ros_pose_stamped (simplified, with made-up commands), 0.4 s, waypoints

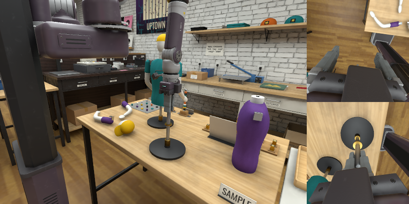R 314 -209 202, -1 1 -100, -98 -21 0, 16. L 174 530 465, 0 0 -100, 0 -100 0, 94. Base. Camera -197 -635 441, 67 68 -30, 72 -70 2
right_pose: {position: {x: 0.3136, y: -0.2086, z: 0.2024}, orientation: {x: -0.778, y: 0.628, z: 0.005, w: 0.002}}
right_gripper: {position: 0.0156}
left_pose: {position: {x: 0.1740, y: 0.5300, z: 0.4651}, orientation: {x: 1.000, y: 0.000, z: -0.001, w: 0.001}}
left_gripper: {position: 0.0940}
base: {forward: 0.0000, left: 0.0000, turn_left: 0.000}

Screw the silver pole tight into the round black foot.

right_pose: {position: {x: 0.3121, y: -0.2101, z: 0.2018}, orientation: {x: -0.401, y: 0.916, z: 0.005, w: -0.006}}
right_gripper: {position: 0.0000}
left_pose: {position: {x: 0.1738, y: 0.5286, z: 0.4656}, orientation: {x: 1.000, y: 0.000, z: -0.001, w: 0.001}}
base: {forward: 0.0000, left: -0.0001, turn_left: 0.000}
